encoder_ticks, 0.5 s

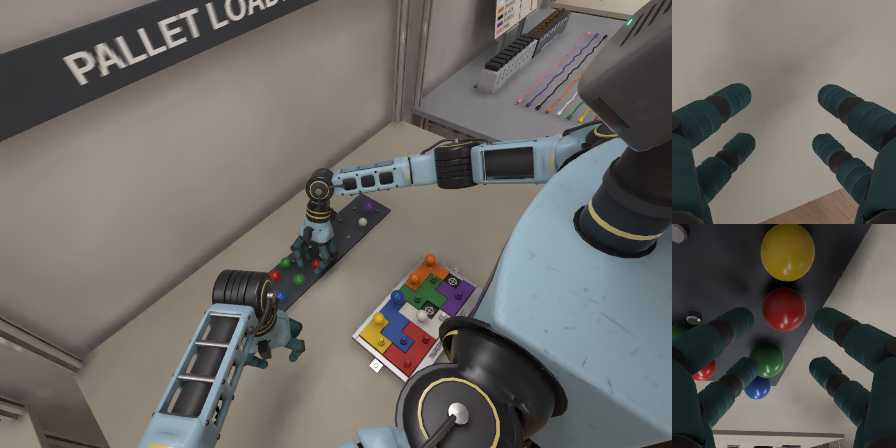R joints 58 5 -70 50 -101 71 21, 526 38 902, -11 41 -91, -97 -25 1, 36, tips 19 -26 131, 19 26 131, -19 25 131, -19 -26 131. L joints 83 73 -97 127 -100 81 -71, 375 264 1009, 0 0 -100, -58 -81 0, 40, tips 18 28 131, 19 -28 131, -19 -28 131, -19 28 131. Torso joints 813. Base. Camera 92 326 1651, 49 -43 -76, -73 -68 -8
2713,2106,1250,2612,902,2856,2292,36,19,-26,131,19,26,131,-19,25,131,-19,-26,131,2992,2880,950,3492,911,2965,1240,40,18,28,131,19,-28,131,-19,-28,131,-19,28,131,813,0,0,2048

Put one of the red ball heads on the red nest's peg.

2706,2092,1245,2587,899,2840,2279,30,19,-21,131,19,21,131,-19,20,131,-19,-21,131,2992,2880,950,3492,911,2965,1240,40,18,28,131,19,-28,131,-19,-28,131,-19,28,131,813,0,0,2048
